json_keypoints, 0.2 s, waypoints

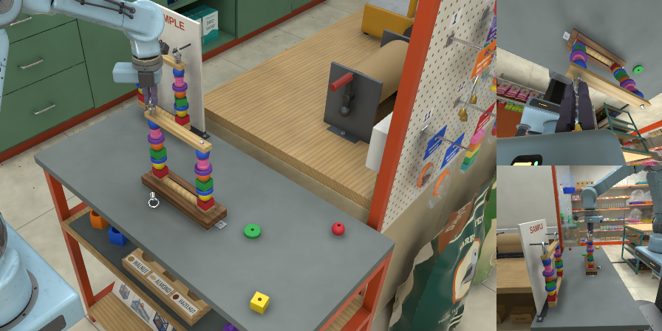R 562 106 268, 0 0 -100, 67 -74 0, 5. Camera -66 -765 963, 57 51 -65, 68 -73 2
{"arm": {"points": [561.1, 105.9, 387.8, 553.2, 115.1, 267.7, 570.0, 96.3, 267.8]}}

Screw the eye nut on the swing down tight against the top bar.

{"arm": {"points": [559.5, 105.1, 385.8, 557.1, 114.4, 265.7, 562.6, 95.1, 265.8]}}
